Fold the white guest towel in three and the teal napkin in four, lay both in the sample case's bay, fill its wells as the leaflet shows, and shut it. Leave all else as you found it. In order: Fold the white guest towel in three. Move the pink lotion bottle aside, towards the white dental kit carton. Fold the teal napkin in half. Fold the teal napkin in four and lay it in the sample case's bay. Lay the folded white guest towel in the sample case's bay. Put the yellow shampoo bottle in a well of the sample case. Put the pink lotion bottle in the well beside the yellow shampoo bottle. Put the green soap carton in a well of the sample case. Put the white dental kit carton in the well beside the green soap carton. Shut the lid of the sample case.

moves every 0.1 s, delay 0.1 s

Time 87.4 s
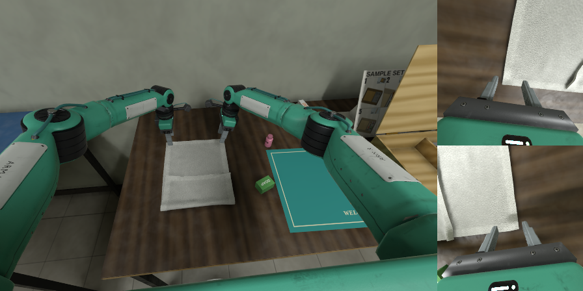C549 R507666407475596489490509599054e569589337 L448666401501600491511491401054e416578325 E494549

R499515499 L496516496
R500512498501500500489 L499511497501500500490
R500506498501499500500 L500506498
R501501498500499500485 L500501498500500500489
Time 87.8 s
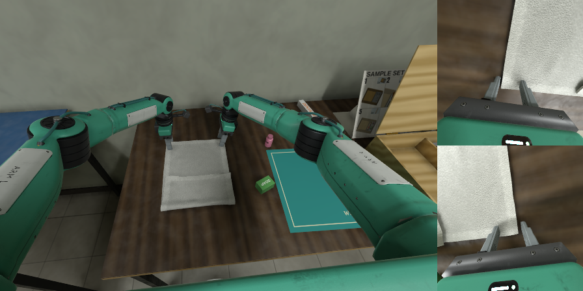C549 R506672407475596489490509599043e566593335 L447673400501600491510491401044e416582324 E494549

L500499499
R500500499500499500490 L501500499500499500490
hold
R501500498500499500490 L500500498500499500490
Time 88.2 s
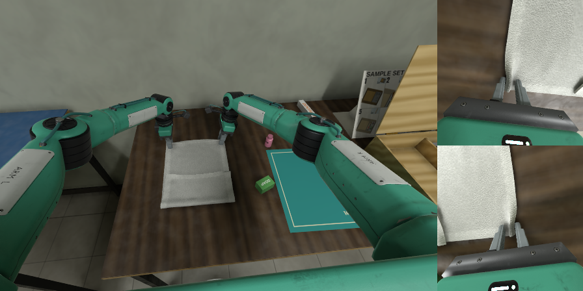C549 R506673407475596488488509599023e564593336 L447673400501600491511491401023e417583324 E494549

R501500498500499500490 L500500499500499500490
R501501499500500500493 L500500499500499500493
R501501499501500500493 L500500499501499500493
R501502499501499500500
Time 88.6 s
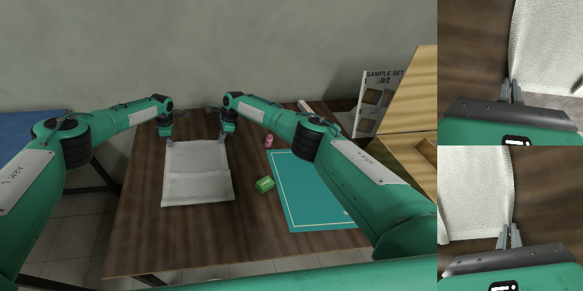C549 R506672407475596488488509599006e564593336 L447673400501600491513491401006e417583324 E494549

hold
R501502499500500500500 L500501498
R501502499500501500500 L500501498500501500490
hold
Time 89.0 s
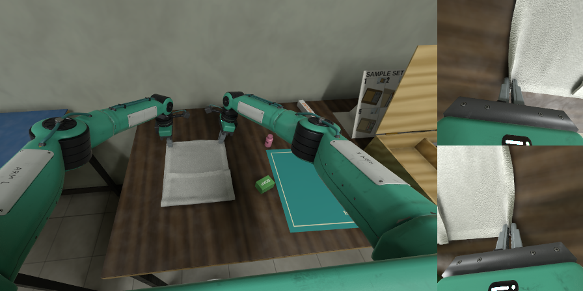C549 R506672408475596488488509599006e564593336 L447673400501600492512492401005e417583324 E494549

hold
R502491496501500500500e508494502 L500490496
R502479492502501500500 L500479492501500501500e485483499
R502467488502501500490 L500467488502501501500e477474499
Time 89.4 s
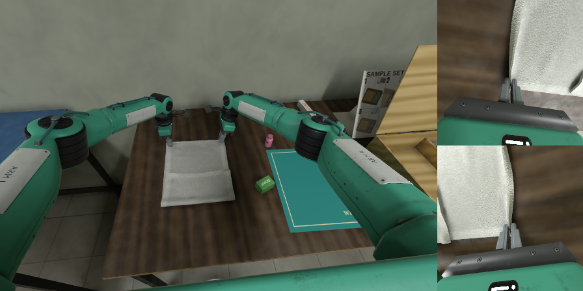C549 R506670407476596489488508599005e566592336 L447671399501600492512492401004e415582324 E494549

R502459483502501501500 L501460483502501500500
R503458477503501501500 L502460477503500500500
R504464472504501501500 L503464472504500500500
R504470467505500501500 L503470467504500500500
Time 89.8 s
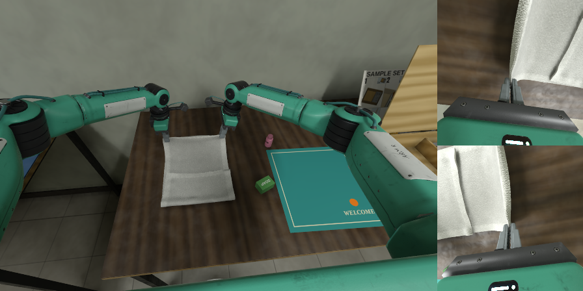C549 R507653397474597495490503599004e587584336 L448653390500600498511498401004e398567320 E494549

R505475464506500501500e536487493 L503475463505500501500e471478486
R505480461507500501500 L504481460506500501500e473479486
R505484459508500501500 L504485458508500501500
R505490457509500501500 L504490457509500501500
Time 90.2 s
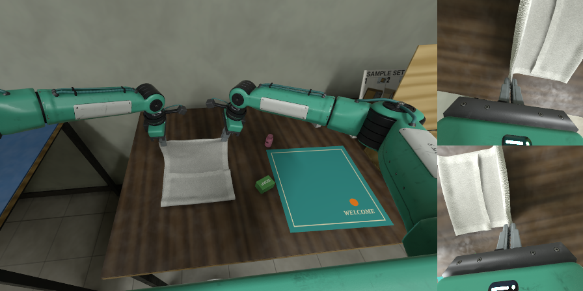C549 R509644381473596505490492599004e603579332 L450644374499600508511508401004e385557313 E494549

R505493457510500501500 L504494457509500501500
R505498457510500501500 L504499457510501501500
R505503458511500501500 L504503457511501501500
R505509459512500501500 L504509458511500501500e489505491
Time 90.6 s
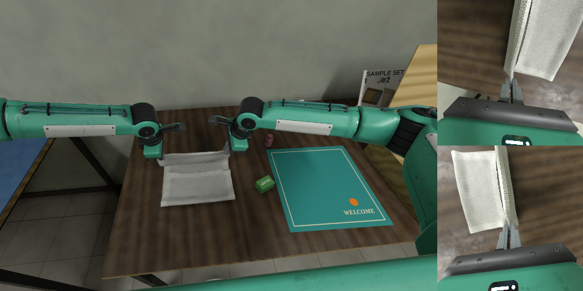C549 R511642366472594518490479597004e612579327 L451642358498598521510522403004e377555308 E494549

R504514461512500502500 L504514460511500501500e494510495
R504519466511500502500 L504519465511500502500
R504522471510500501500 L503523470511500502500
R502524478509500501500 L502525478509501501500
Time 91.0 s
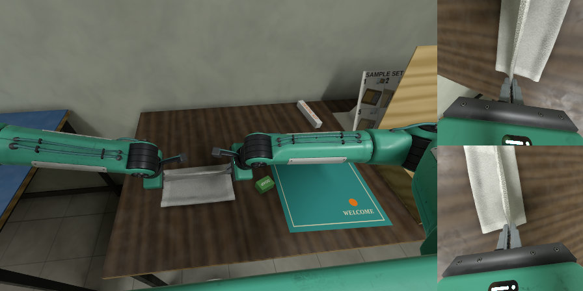C549 R512652349470589535491461592004e620587320 L453652341495592539510539409004e374563305 E494549

R501524485508500501500 L502524485507501500500
R501524489506500500500 L501525489506500501500
R501524491505500500500e498515495 L501524491505500501500e506520502
R501522493504500500500 L501522492504500500500e504517501
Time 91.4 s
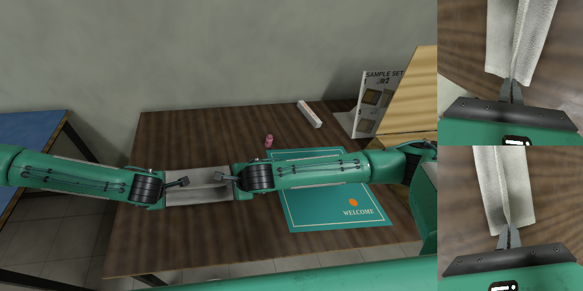C549 R513661344470586542491454588004e620594317 L454661337495589546510547412004e374571305 E494549

R500517495503500501500 L501518494503500500500e504516500
R500509496 L500510496e502509500
R500502498502500500500 Le500502500
L500500499501500500500
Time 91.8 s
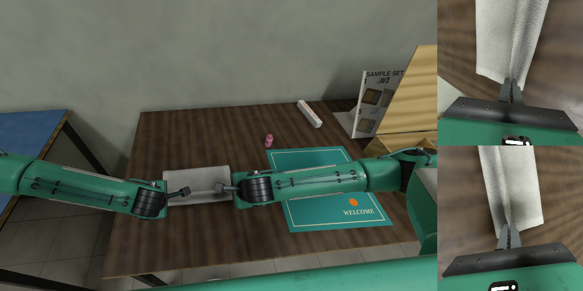C549 R513667342469584545491451587004e620598315 L454667335495587549510549414004e376576305 E494549

hold
hold
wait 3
R500499500 L499499500
hold
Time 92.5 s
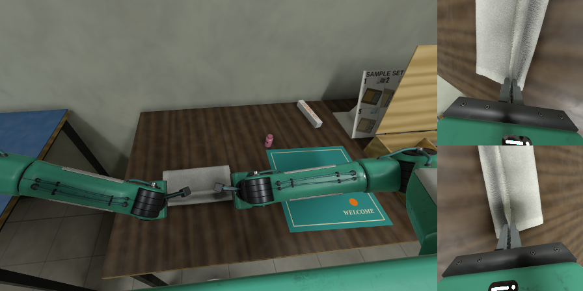C549 R513667342469584545491450586004e619599315 L454667335495587549510550414004e376577305 E494549

hold
hold
R501499498500500500510 L500499498500500500510
R501498497500500500516 L500498496500500500516
R501495494 L501495493
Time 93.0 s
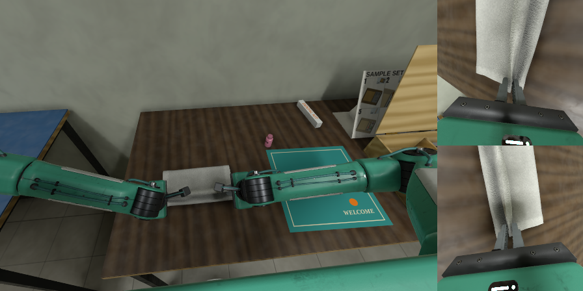C549 R513667342469584545491450586020e620598315 L454667335495587549510549414020e375576305 E494549

R501491489 L501492489
R501484482 L502485483
R501479477500499499508 L502479480500499500511
R497479478499498497500 L500480491500493497500e495492498
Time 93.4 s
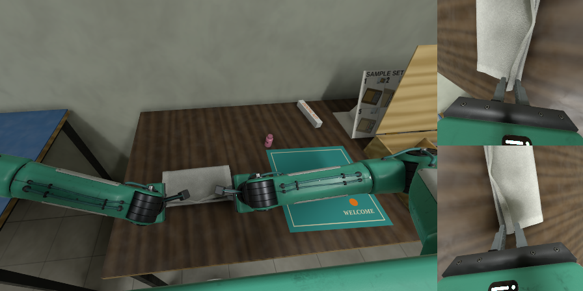C549 R513662337469584545491450586028e621598315 L454662329495587549510550414030e374576304 E494549

R491483482498496496508 L497485506499487494512e495493497
R487488487497494495500 L496490517498484492500e495495496
R486491490497494494505 L495493521498483492508
R485492491498495494500 L495493522498483492500
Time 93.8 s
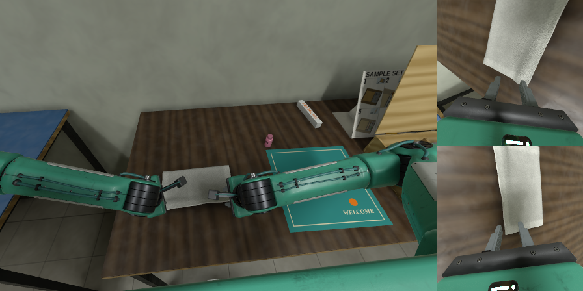C549 R509656330472587540482454587041e617596319 L453657333493588546531546417051e372573303 E494549

R486492490498495494500 L495493522498483492504
R486493490497494495500 L495493522499482492500
R486495490497494495503 L495494522499482493500
R486496491497494495500 L495495523499482493500
